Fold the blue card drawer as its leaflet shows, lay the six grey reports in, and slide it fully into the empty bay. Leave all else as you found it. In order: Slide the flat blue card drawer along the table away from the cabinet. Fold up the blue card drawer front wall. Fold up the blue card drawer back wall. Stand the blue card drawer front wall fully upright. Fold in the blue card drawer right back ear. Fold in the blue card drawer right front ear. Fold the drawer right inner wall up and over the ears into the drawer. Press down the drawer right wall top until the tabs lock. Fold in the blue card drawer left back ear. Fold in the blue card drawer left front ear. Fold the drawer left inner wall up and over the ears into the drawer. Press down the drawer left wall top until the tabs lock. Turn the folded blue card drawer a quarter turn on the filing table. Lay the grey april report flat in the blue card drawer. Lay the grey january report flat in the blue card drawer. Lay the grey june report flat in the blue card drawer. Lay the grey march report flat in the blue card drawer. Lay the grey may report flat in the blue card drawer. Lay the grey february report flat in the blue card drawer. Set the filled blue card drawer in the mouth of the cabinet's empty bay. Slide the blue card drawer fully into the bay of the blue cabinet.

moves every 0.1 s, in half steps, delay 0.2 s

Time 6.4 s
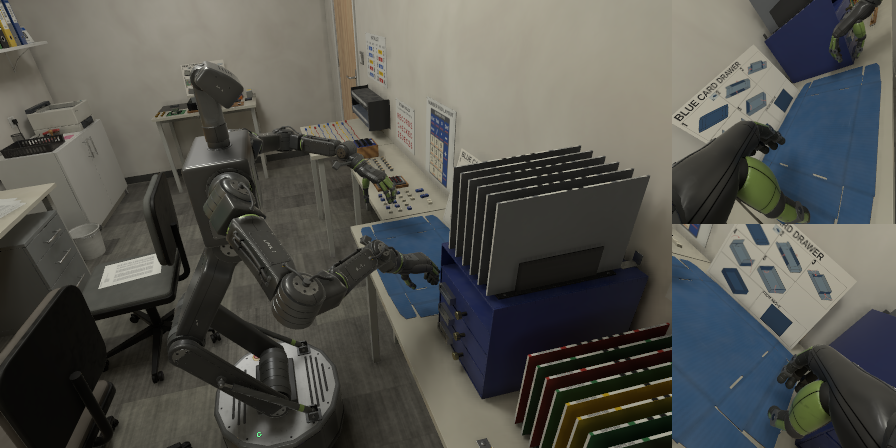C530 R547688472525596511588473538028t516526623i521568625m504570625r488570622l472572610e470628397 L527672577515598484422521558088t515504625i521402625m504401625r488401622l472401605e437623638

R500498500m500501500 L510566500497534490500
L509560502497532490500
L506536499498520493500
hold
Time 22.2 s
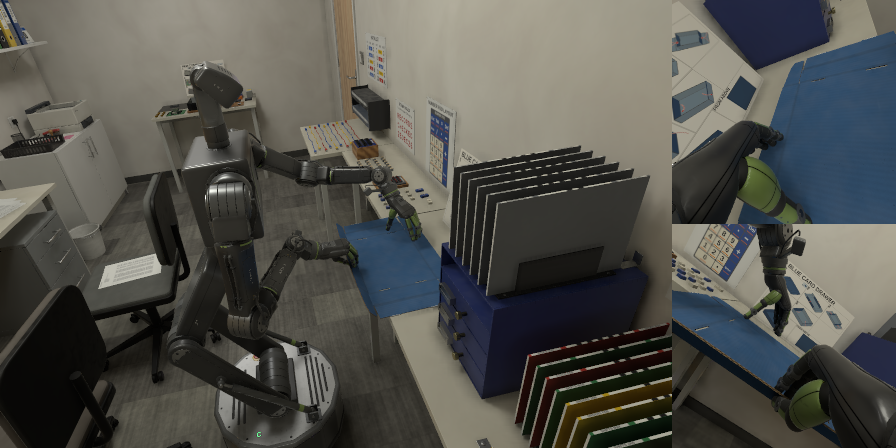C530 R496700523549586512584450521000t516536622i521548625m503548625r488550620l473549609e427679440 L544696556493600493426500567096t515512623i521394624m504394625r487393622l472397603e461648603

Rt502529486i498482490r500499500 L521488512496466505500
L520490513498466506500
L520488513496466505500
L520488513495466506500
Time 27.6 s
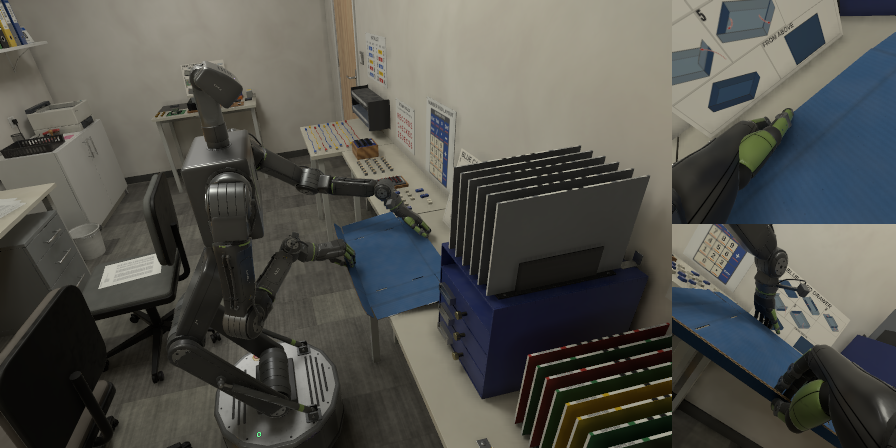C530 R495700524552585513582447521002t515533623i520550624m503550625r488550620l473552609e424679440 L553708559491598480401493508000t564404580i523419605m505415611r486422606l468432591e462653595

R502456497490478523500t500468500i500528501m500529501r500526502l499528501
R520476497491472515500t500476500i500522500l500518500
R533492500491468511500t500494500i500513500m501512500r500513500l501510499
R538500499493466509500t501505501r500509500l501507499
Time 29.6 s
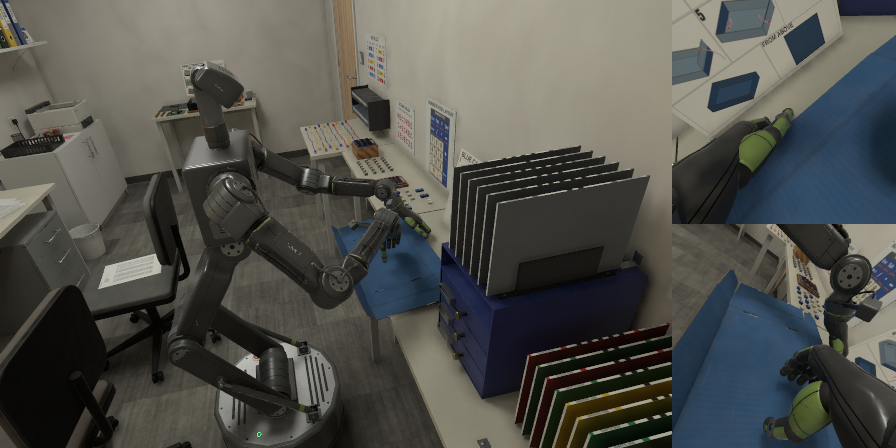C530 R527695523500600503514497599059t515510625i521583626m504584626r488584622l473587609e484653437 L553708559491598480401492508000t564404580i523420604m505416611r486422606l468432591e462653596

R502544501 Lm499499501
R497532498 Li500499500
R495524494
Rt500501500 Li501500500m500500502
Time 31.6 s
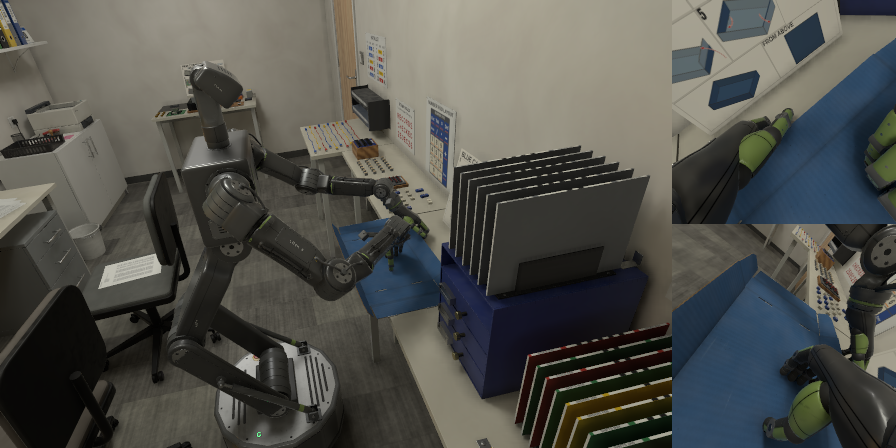C530 R531704524501600500500500600060t516509624i522584625m505583625r488584622l473587609e486653443 L551707559490597480401491506000t564404580i523418605m504416613r486422606l468431591e461653597

Ri499499500 L459478491i501504499
Rm498505502 L456486491l500502500
L456494491
L459502491500500500500i500506499
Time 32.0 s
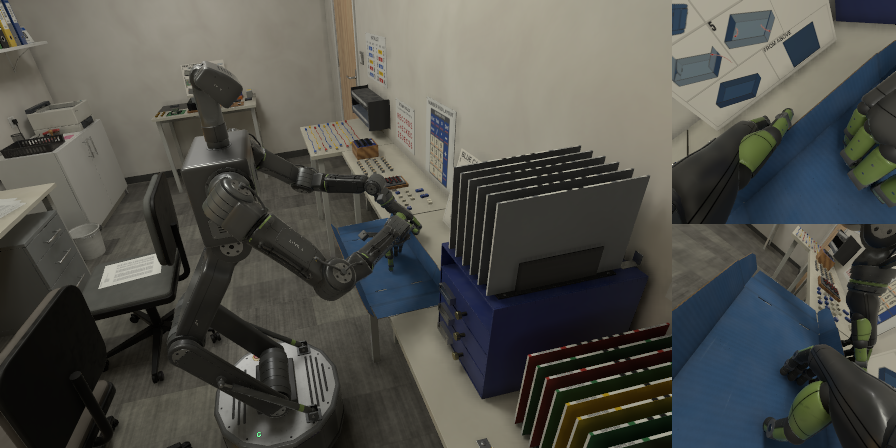C530 R530704524500600500500500600060t516509624i521584625m505584625r488584622l473587609e486653443 L544702558490597479401491505000t564404580i523417605m504416612r486422606l468432590e456654603

Rt498504501m498506501 L463510492i500508499l500500501
L471514492m501501499l500499501
Rm498506501 L475518493i499506499m501503499
L479520494m501504499r501501499l500499500
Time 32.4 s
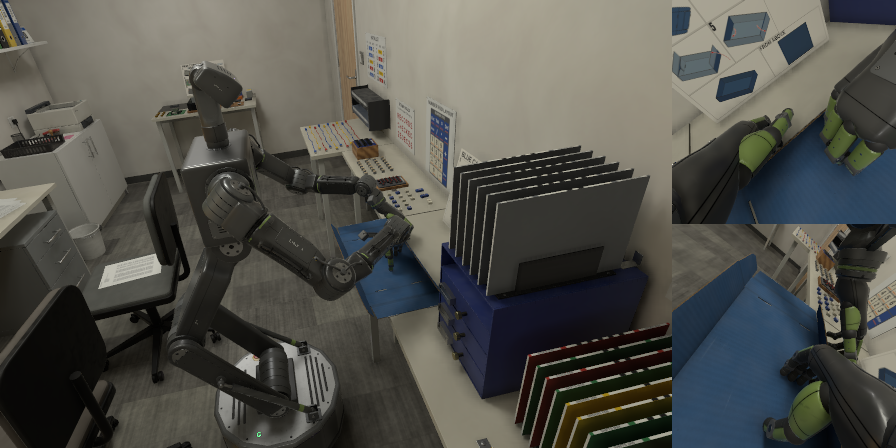C530 R530704524501600500500500600060t515509624i521584625m504583625r488584622l473587609e486653443 L536702556491597480400492505000t564404580i524419604m504413612r486421606l468433591e450657606

Rt498504500 L481522495i499502500m500505499r501503499
Rt499504500i500498500m500500501 L482522494m500506500
Rt500509499i500495500m501497500 L484520495i500501501m500507500
Rt500515499i500492500m501495500 L488502499i500500501m501508500r501504501
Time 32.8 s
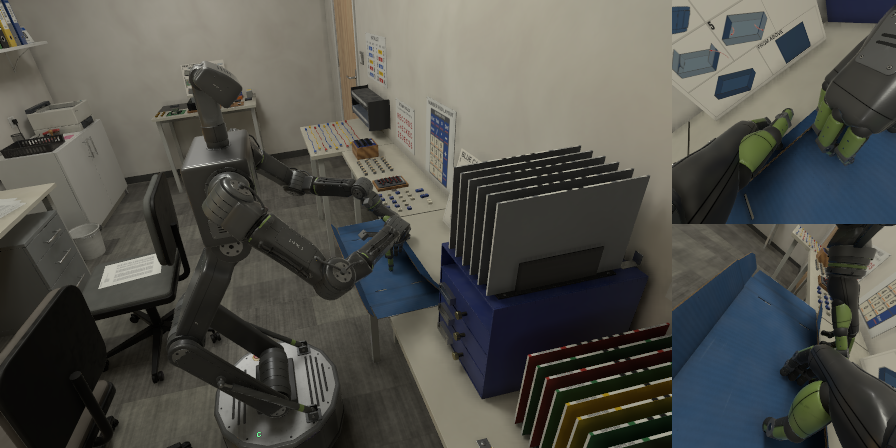C530 R530704524500600499500501600060t516509625i521584625m503585625r488584622l473587609e486653443 L534703556493598480400494505000t564404580i523422604m505412611r487419605l468432591e448658606

Rt500515499i500494500 L495474504m501509500
Rt499513500i500495500m500497500 L489452507i500500501r500504500
Rt499510500i500497500 L475444509i500498501m500507500r500501500
Rt499507500i500498500m499500500 L459446511i500498500r499499500
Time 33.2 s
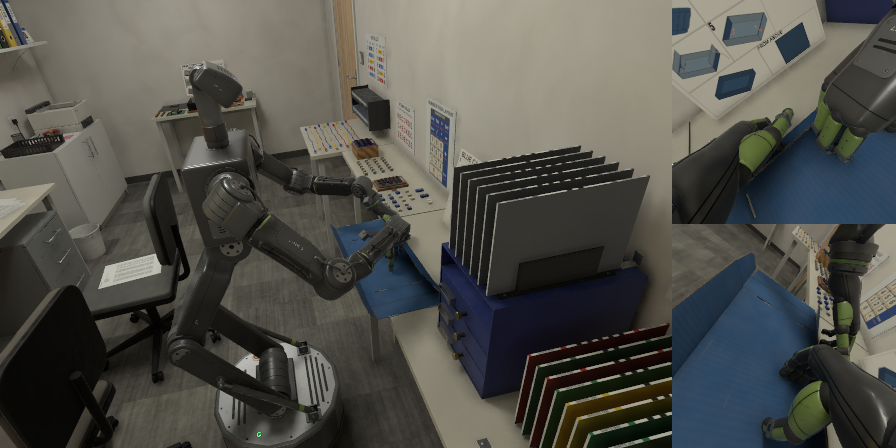C530 R531704524500600500500500600059t517509624i521582626m504582625r488584622l473587609e486653443 L533701556491598480400492505000t564404580i523422604m505415611r487422606l468432591e448657607

Rt499506500i500499500m500501500 L451450510i500498500m499498500
Rt499504500 L461464508m499495500e482486529
Ri499500500 L485482503r500499500
Rt499503500 Lm500497500
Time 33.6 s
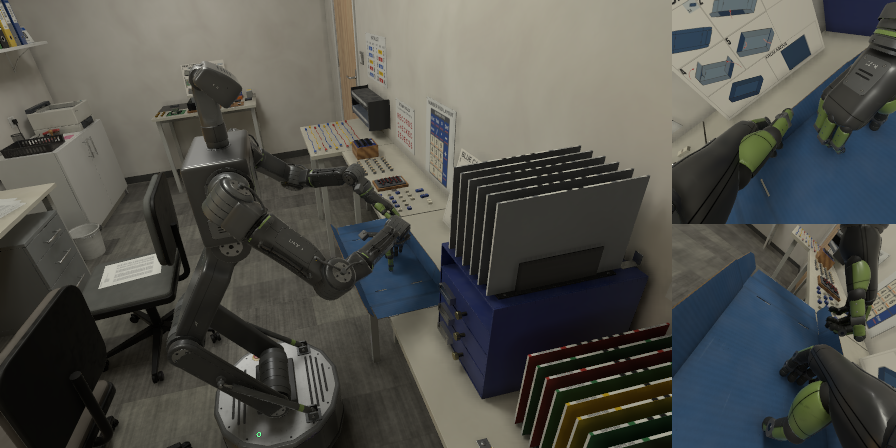C530 R531704524500600500501500600058t517509624i521582625m504582625r488584622l473587609e486653443 L525689558491597479400492505000t564404580i523420605m505421611r487423606l468432591e445655613

R493530492i500501500 L501500498
Rt499502500
Lt503503502i500499503m500499501
Lt512523515i499493512m500496504r500498502l500499501
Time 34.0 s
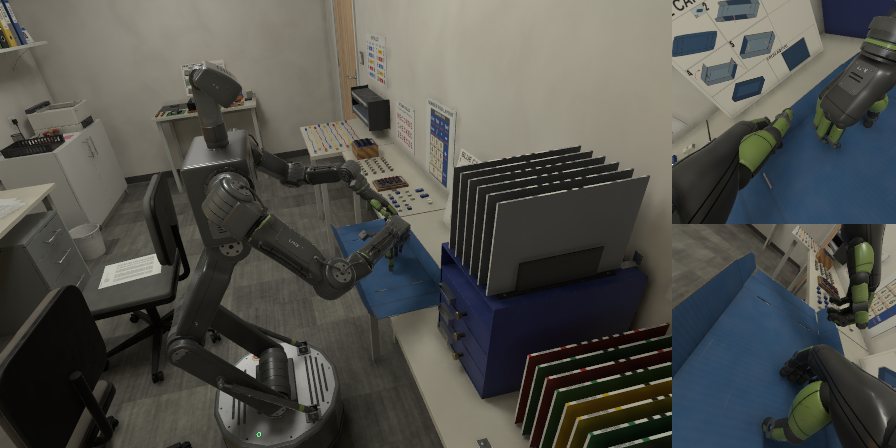C530 R531704524500600500501500600058t516509624i521582625m504582625r488584622l473587609e486653443 L523687559490597479401491505000t564404580i523420605m505416611r487422606l468432591e444653615

Lt505554534i499483519m500489510r500491509l501494507
Lt477581541i498477514m500483512r501481514l502481514
Lt446583530i499484506m499484509r501477512l503469510
Lt450554513i499494501r501482506l503474503
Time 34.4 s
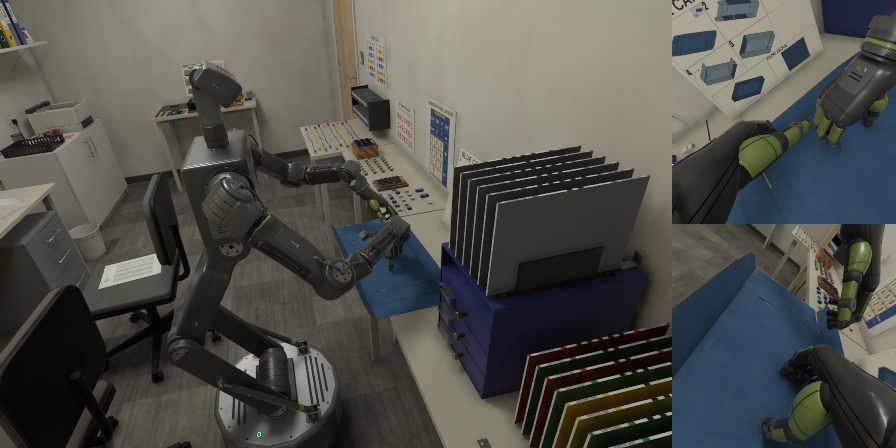C530 R531704524501600500501500600058t516509624i521582625m504582625r488584622l473587609e486653443 L523687559490597479401491505016t575438603i522406622m505408618r487416612l469428596e444653615

Lt470531499i500499500m500495502l502487498
Lt489513497m500498501
Lt492503499i500502501m500502501r500502500l501498499
L477498490504498495500t494495501i500510501m500512500r500512500l501506504
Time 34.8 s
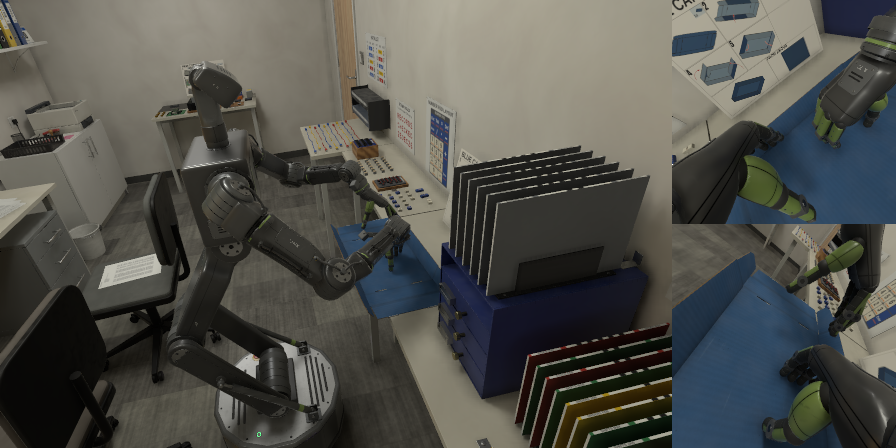C530 R531704524501600500501500600058t516509624i521582625m504582625r488584622l473587609e486653443 L523687559490597479401491505096t521508625i521395625m504394625r488394621l471399603e444653615

L440496476511494489500t496490501
L414498467516492482500t499494502i500502501m500500499r500505500l500504502
Rm500502500 L411498464516492482500t500481501i500506501m500501500r500502500l500502501
L411498464518492483500t500499500i500501500
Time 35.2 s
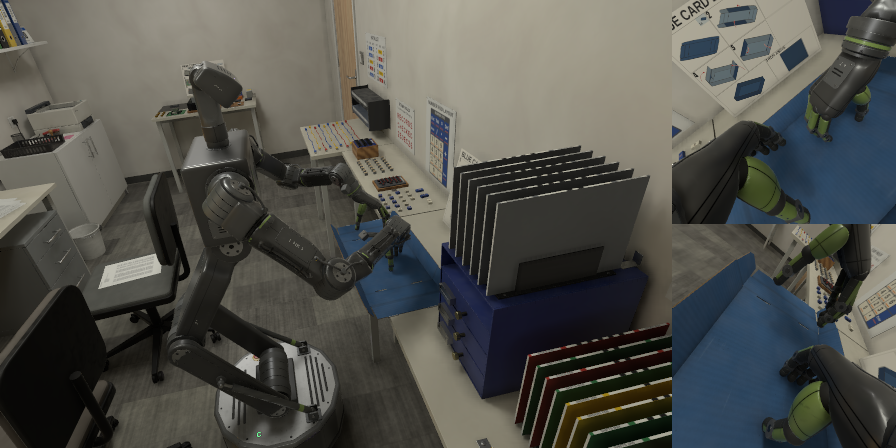C530 R531704524500600500501500600058t517509624i521582625m504582625r488584622l473587609e486653443 L515687556497599485400497502083t515503625i521405626m504404625r488405621l472404606e440655616

L414498464518494483500t501488501i500508500m500507500
L429512471513494487500t501478499i500509499m500510500
L456534481508496496500t502464497i499516499m500511500
L482556491505498504500t500512498i500493498m500498500e481512493
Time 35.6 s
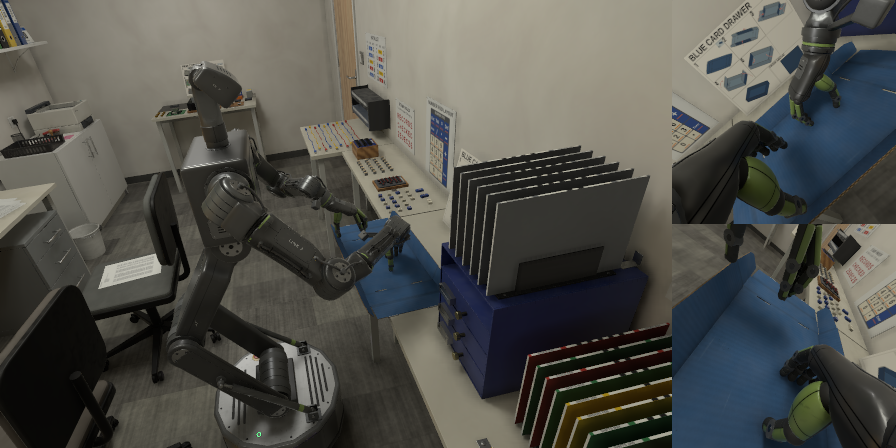C530 R531704524501600500501500600059t516509624i521582625m504583625r488584622l473587609e486653443 L496686549511599497401511498070t515493626i521411628m504406625r488405621l472404607e430662614

L498570496502500507500t499518499i500495498m500501500r500507500l500506502e487506497
R495530494 L513556500499500512500t499529499i501487498m500493500r499500500l500501500
L525528504499500517500t498519498r500499500l500499500
L532510507500500520500t498515498l500497499
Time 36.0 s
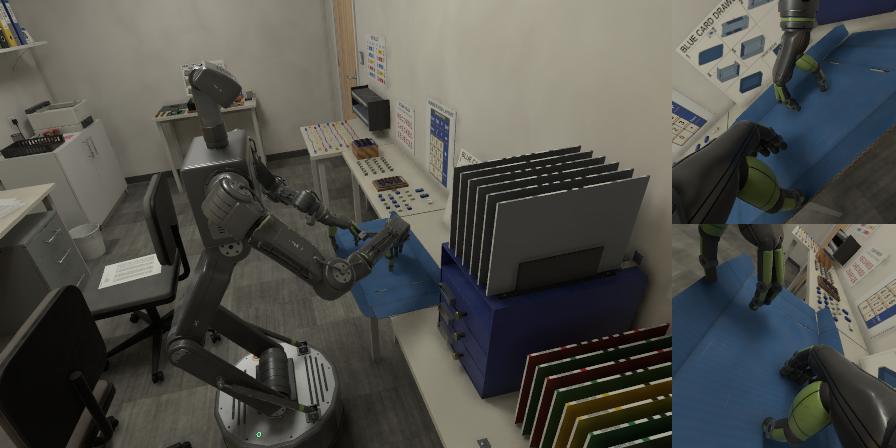C530 R531704524501600500501500600059t516509624i521582625m504584625r488584622l473587609e486653443 L492699547509600501400509496062t516489625i521412626m504410625r488409621l472407608e425665612

L532506507498500522500t498511498i500498500l501500500
L526500505499498524500l501500500
L515494504498496532500t499502500l500499500
L508496503497496536500t500498500
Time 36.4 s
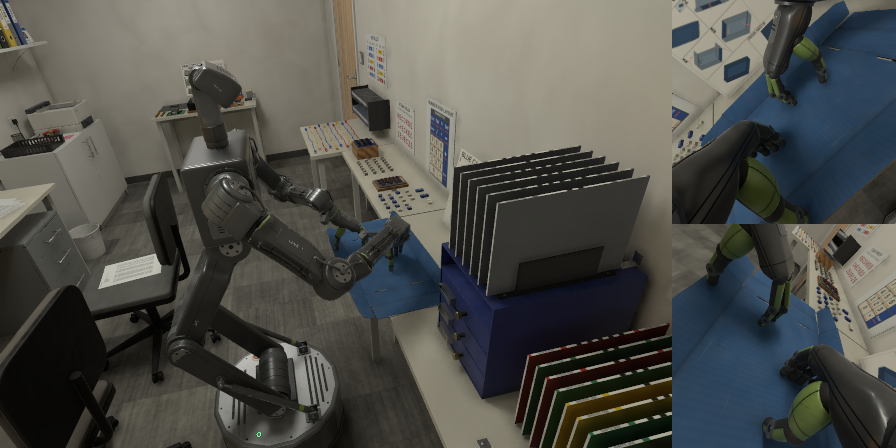C530 R531704524501600500501500600059t516509624i521582625m504584625r488584622l473587609e486653444 L498701548493600500400493496085t515507623i521406625m504406625r488406621l472406607e431665610

L506506502497498536500t501494501
L506510499499498524500t501493501
L503504500500500510500
hold
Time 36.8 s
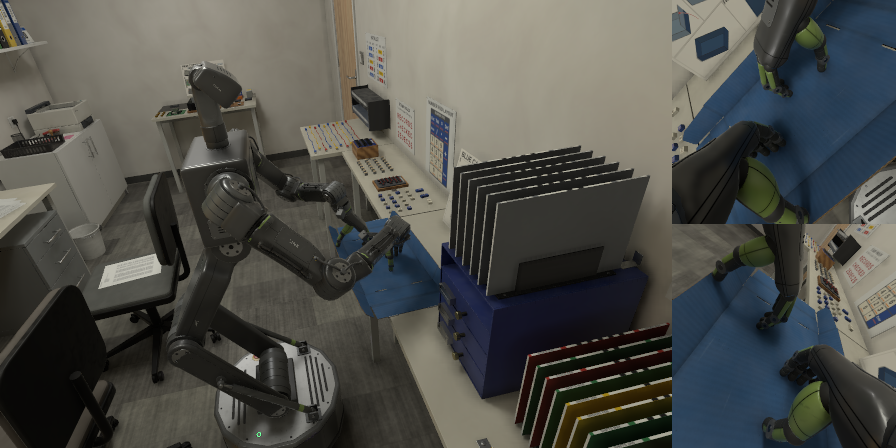C530 R531704524501600500501500600059t516509624i521582625m504584625r488584622l473587609e486653444 L498701549468595498405468493082t515504624i521407625m504407625r488406621l472405607e440663605

Li500499500
Lm500499500
L496492499501502493500
L491472498500504480500i500498500
L487458497502504471500i500499500
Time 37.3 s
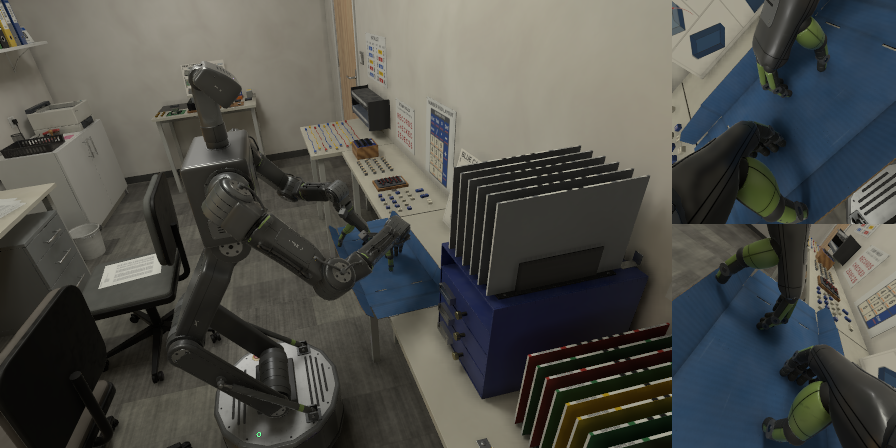C530 R531704524501600500501500600059t516509624i521582625m504584625r488584622l473587609e486653444 L499701549467594498406467493079t515501624i521407625m504406625r488406621l472405607e442663605

L481460495503504467500e475496526
L472472494503502467500i500501500
L461484492500500467500
L456494491500500467500
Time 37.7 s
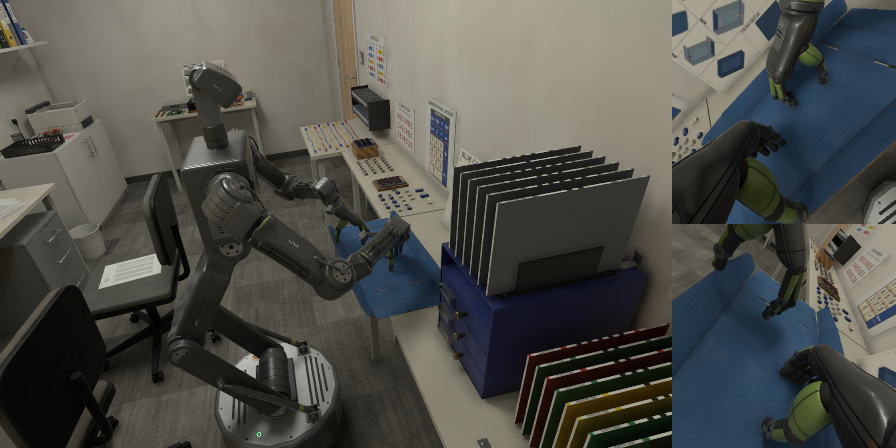C530 R531704524500600500501500600059t516509624i521582625m504584625r488584622l473587609e486653444 L496694548486599500401486496080t515501624i521405625m504406625r488406621l472405607e437663609

L459500491500500467500
L468510493502500468500
L478524496502498468500
L487536497500498467500
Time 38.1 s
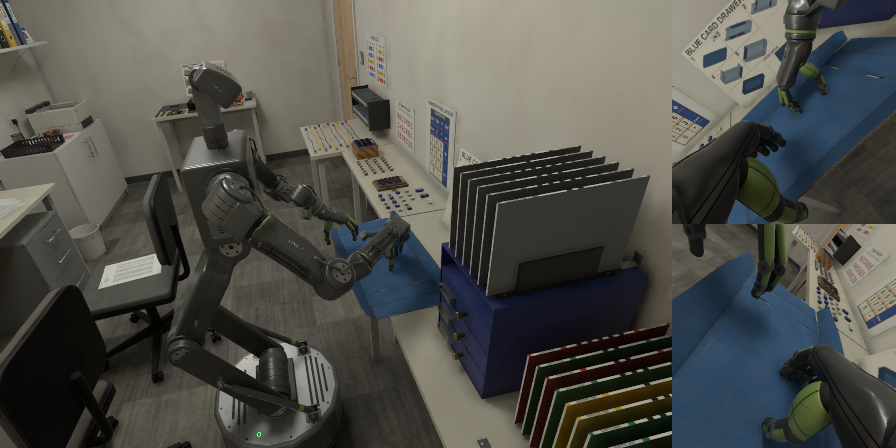C530 R531704524501600500501500600059t516509624i521582625m504584625r488584622l473587609e486654444 L488692547512599500401512496080t515501624i521406625m504406625r488406621l472405607e425664613

L492544501501500466500
L506534502502502474500e471498505
L524518506502500484500e500498503
L541496509500500490500
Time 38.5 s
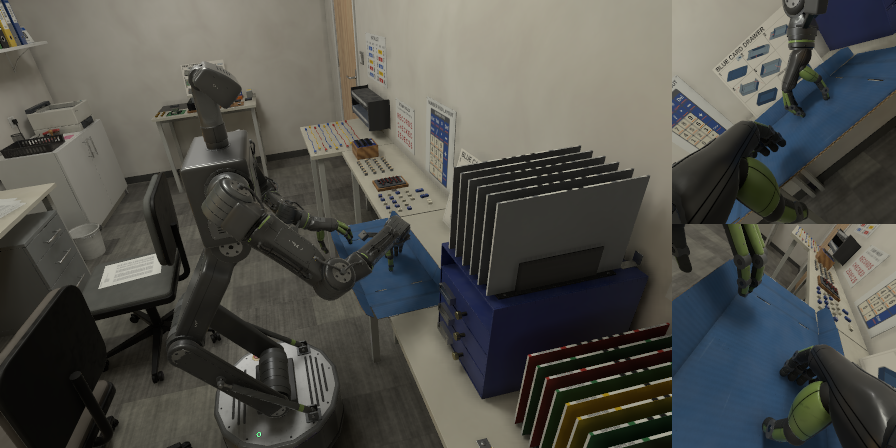C530 R531704524501600500501500600059t516509624i521582625m504584625r488584622l473587609e486654444 L485699546536593501407537496080t515501624i521406625m504406625r488406621l472405607e412666614

L547480508
L548474510499500507500
R495532494 L545474507499500517500
L547480508499500524500
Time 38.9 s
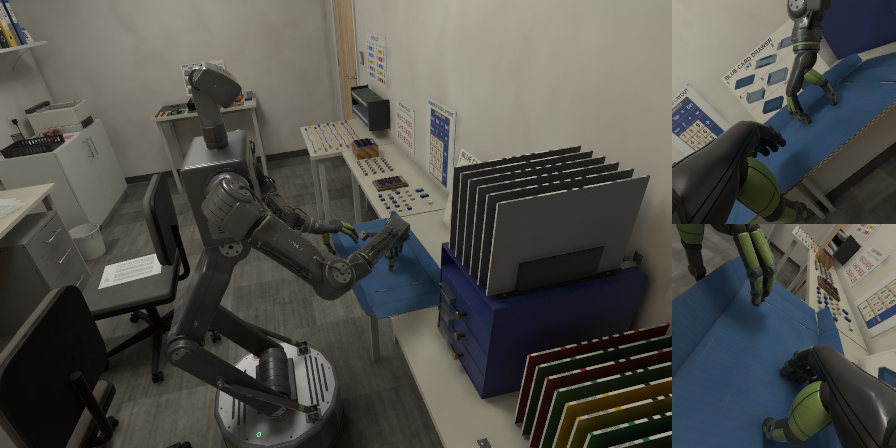C530 R530704524501600500501500600059t516509624i521582625m504584625r488584622l473587609e486654444 L492699548544590501410544497080t515501624i521406625m504406625r488406621l472405607e414665615

L549490508500500530500
L549500508501500528500t500497501e564484496
L547506508499500524500t500495501
L544510509498500519500t500492501
